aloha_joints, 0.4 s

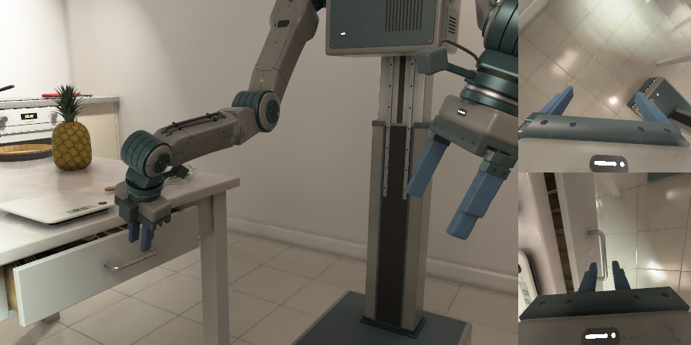R joints 37 -1 48 -22 -95 2, 659 -298 723, -17 -36 -92, -1 93 -36, 26. L joints 39 12 72 31 -104 131, 709 282 901, 13 -35 -93, -80 -59 11, 110. Torso joints 783. Camera 1243 395 1047, -81 -55 -21, -56 83 -1
[0.679, 0.211, 1.261, 0.549, -1.814, 2.278, 1.00, 0.650, -0.025, 0.832, -0.386, -1.659, 0.036, 0.24, 0.783]

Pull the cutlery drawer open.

[0.679, 0.212, 1.262, 0.550, -1.814, 2.278, 1.00, 0.653, 0.004, 0.694, -0.365, -1.524, 0.065, 0.24, 0.783]
